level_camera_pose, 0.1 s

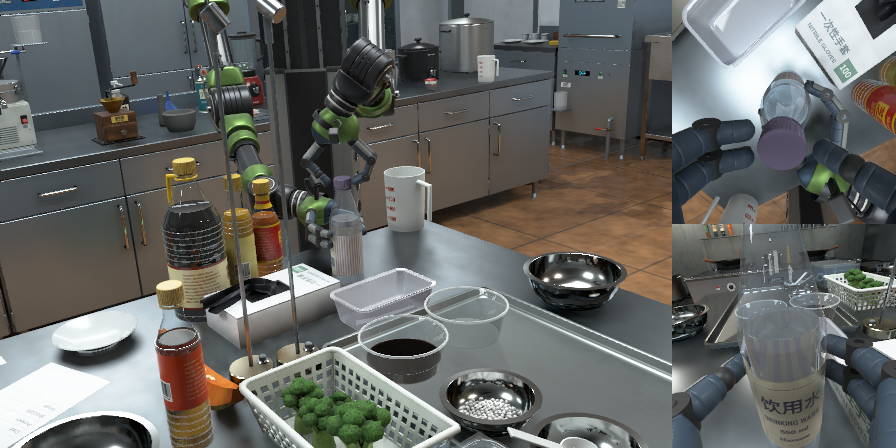R -13 469 1311, 48 17 -86, -87 0 -49, 57, tips 0 -36 145, 12 39 146, -12 38 147. L -11 369 1307, 5 100 0, -99 5 14, 42, tips 0 30 130, 12 -29 130, -12 -29 130. Camera 584, -2 32 95, 100 6 0
R497617578548517414413500451057t500500500i500500500m500500500 L497592577505600500401505514042t500500500i500500500m500500500

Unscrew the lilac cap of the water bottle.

R497619578547517413412500452038t500539484i500467492m500468491
